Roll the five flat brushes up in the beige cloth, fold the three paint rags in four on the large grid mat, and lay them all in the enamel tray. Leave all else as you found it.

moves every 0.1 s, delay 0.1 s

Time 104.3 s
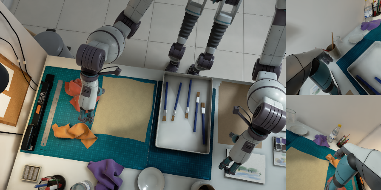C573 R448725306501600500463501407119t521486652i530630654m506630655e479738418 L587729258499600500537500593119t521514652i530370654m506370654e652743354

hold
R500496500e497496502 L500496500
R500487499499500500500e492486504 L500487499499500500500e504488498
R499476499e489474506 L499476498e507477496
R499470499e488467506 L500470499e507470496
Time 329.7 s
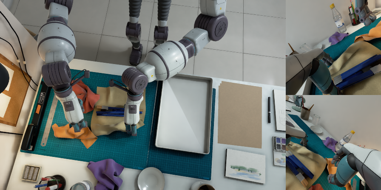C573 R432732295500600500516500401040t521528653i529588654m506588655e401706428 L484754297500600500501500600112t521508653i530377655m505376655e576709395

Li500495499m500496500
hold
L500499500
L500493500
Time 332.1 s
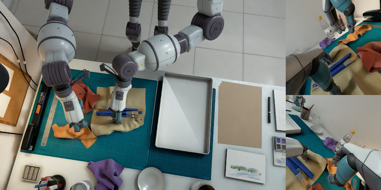C573 R432732295500600500516500401040t521528653i529588654m506588655e401706428 L469753312499600497515503599113t521509653i530375655m506375655e573712399

hold
hold
hold
Lt500497501i500502501m500502500
Lt500490502i500506501m500504500
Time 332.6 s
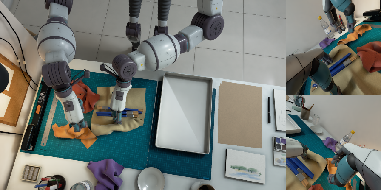C573 R432733295500600500516500401040t521528653i529588654m506588655e401706428 L469754312499600497515503599113t521509653i530375655m506375655e573712399

L501500501t500482503i500512502m500506500
L501500502t501474503i500516502m500508500
L501500503t501477502i500510501m500507501
L500501503t501482500i500505499m500506500
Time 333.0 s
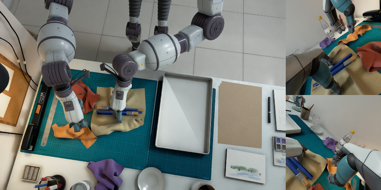C573 R432732295500600500516500401040t521528653i529588654m506588655e401706428 L469753312499600497515503599080t521489657i529395659m506383655e574712399

L500502502t501489499i500501498m500504500
L500502502t500499499i500496498m500501500
L501502502499500500500t501494498i500501498m500504500
L501502503t500499498i500500498
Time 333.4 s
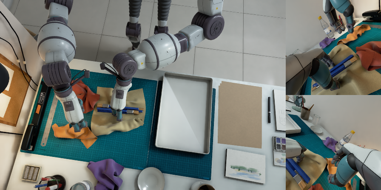C573 R432733295500600500516500401040t521528653i529588654m506588655e401706428 L469753313499600497515503599066t522478656i529396657m506387655e574712399

L500502503t501493497i500506498m500506499
L500501502t499512498i500499498m500507500
L500501502t499519498i500494499m500502500
L500500502499500500500t499517498i500497499m500503500
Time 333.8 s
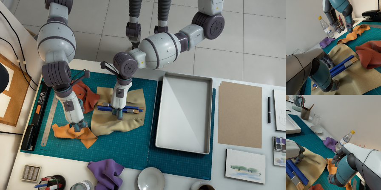C573 R432733295500600500516500401040t521528653i529588654m506588655e401706428 L469754314499600497515503599063t522480653i529399655m506395654e574713400

L500500503t500514498i500496500m500498500
L500500503t500504500
L500500503t500499501i500497500m500497500
L500500502t500494501i500501500m500501500
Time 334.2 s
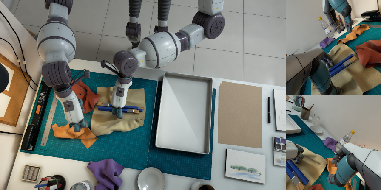C573 R432732295500600500516500401040t521528653i529588654m506588655e401706428 L470754315499600496515504599082t521496652i530394655m506394654e575713401

L501500502t500494501i500504500m500502500
L501500503t500498501i500501500m500501500
L500500503t500496500i500502500m500502500
L500500503t500493500i500503500
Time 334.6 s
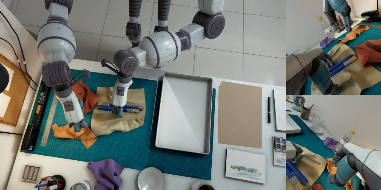C573 R432732295500600500516500401040t521528653i529588654m506588655e401706428 L470754316499600496515504599075t521491653i529395655m506394655e575714402

L500500503t500492500i500504500m500502500
L500501503499500500500i500504500m500503500
L500501503t500496500i500504500m500504500
Lt501496500i500504500
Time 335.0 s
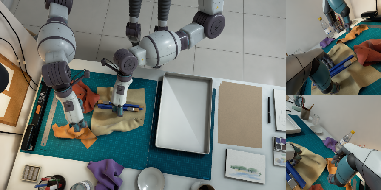C573 R432732295500600500516500401040t521528653i529588654m506588655e401706428 L470753318499600495515505599065t521483653i529399655m506397655e576714402

Lt501496500i500504500m500503500
Lt500502500i500501500
Lm500501500
Lt500503500i501499500
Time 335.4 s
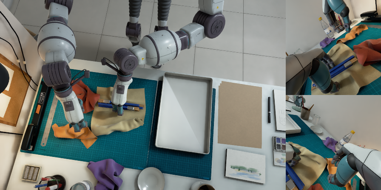C573 R432733295500600500516500401040t521528653i529588654m506588655e401706428 L470754318499600495515505599060t521482653i529402655m506401655e576714403

hold
hold
Lt500503500
hold
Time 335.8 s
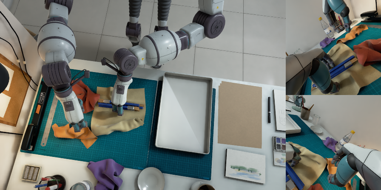C573 R432733295500600500516500401040t521528653i529588654m506588655e401706428 L470754318499600495515505599061t521482653i530401655m506401655e576714403

hold
hold
Lt501502500
R500500502 L500498500
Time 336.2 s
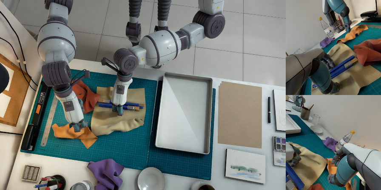C573 R432733295500600500516500401040t521528653i529588654m506588655e401706428 L470754318499600495515505599062t521483653i530401655m506401655e576714403

R501500506 L500491500e502497495
R501500510 L500484500
R502500512 L501481500t500499500
R503501515498501500500 L504483503498501500500t499497500i499502500m500502500
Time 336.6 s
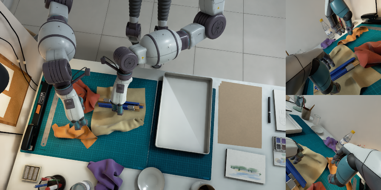C573 R433733298500600500516500401040t521528653i529588654m506588655e400707430 L470749318499600495515505599064t522485653i530401655m506401655e576713401

R505502521492502500500 L512486510493503502500t500496500
R507504528487504499500 L520490517488506503500t500499500i500501500m500501500
R509503532484505499500 L524492522486507504500t500497500i500503500m500503500
R510502532484505499500 L525490522486507504500t500495500i500505500m500505500e548499524
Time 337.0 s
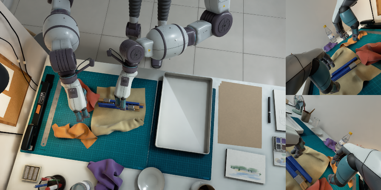C573 R434734305501599490513490401040t521528653i529588654m506588655e400712442 L474745321497599486519514597059t522482653i530402655m506402655e585714405

R510503530484504499500 L524492521486507504500
R510505529484504499500 L524493519486507504500t500496500i500505500m500505500
R509506530484505499500 L523494520486507504500t500496500
R509505531484505499500 L524493521486507504500t500496499i500504499
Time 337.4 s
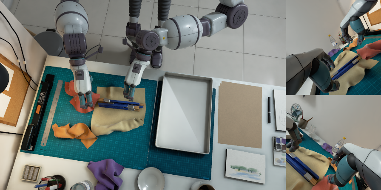C573 R439734318501594465506465407040t521528653i529588654m506588655e404720465 L485740329488593465527537589048t522477653i530408655m506408655e604713415

R509504531483505499500 L524492521486507504500t500501500i500501500e542491531
R508507526486504499500 L521494518488506504500t499499500i500502500m500502500e536491527
R506513515492502500500 L513499511493504503500t500497500i500502500e521495517
R503517504 L505504504497501501500t501485498i500509499m500505499e508499509
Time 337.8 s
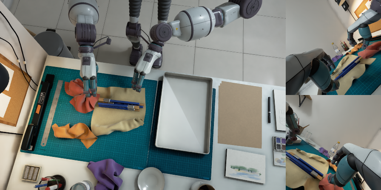C573 R442735328500585448500448415040t521528653i529588654m506588655e416726488 L493737336480585452532552579045t522476653i530410655m506410655e620710427

R502520499 L501505500t500499500i500501500m500501500
R502519499 L501505500t499502500i500498500
R502520502 L503506502t499506501
R502517502 L503504502
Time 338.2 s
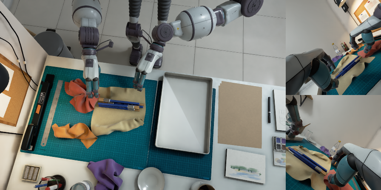C573 R443743329499584446500446416040t521528653i529588654m506588655e421727492 L494738337479584450532554577037t522470653i530414654m506413654e622710430

R502515501
R501513500
R500513499 L500500500
R499511500
